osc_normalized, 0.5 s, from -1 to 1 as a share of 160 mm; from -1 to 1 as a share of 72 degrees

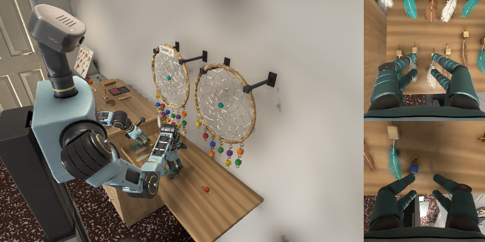R 397 19 73, -6 -15 -99, 29 -95 12, 34, tips 19 -25 131, 19 25 131, -19 25 131, -19 -25 131. L 348 286 98, 53 10 -84, 15 -99 -2, 29, tips 19 23 131, 19 -23 131, -19 -22 131, -19 22 131. Base. Camera 100 -715 874, 37 76 -54, 90 -44 -1

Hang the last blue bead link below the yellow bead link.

[0.000, 0.011, -0.118, 0.005, -0.001, -0.007, 0.39, 0.000, 0.000, 0.000, 0.000, 0.000, 0.000, 0.000, 0.000, 0.000, 0.000, 0.000, 0.000, 0.000, 0.000, 0.000, 0.000, 0.000, 0.000, 0.48, 0.000, 0.000, 0.000, 0.000, 0.000, 0.000, 0.000, 0.000, 0.000, 0.000, 0.000, 0.000, 0.000, 0.000, 0.000]
